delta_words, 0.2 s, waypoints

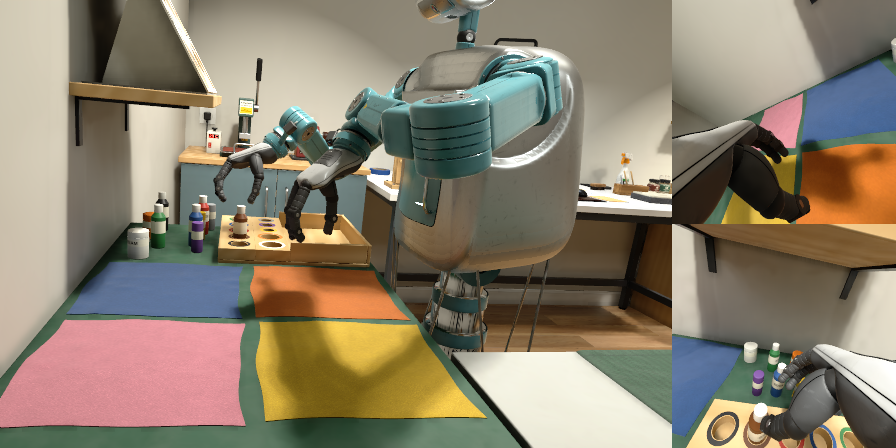R -200 213 1110, -6 87 -49, -99 0 11, 50, tips 15 15 125, 21 79 125, 4 79 125. L -20 201 820, 0 100 0, 67 0 74, 60, tips 15 -10 124, 21 -85 125, 4 -84 125. Base. Camera 1131, 2 22 97, 100 -9 0

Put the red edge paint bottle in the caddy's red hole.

R left 31 up 6 away 33 tipaway 1 open 1t500500500i500500500m500499500 L away 1 tipaway 0 open 1t500500500i500501500m500500500 B500500500
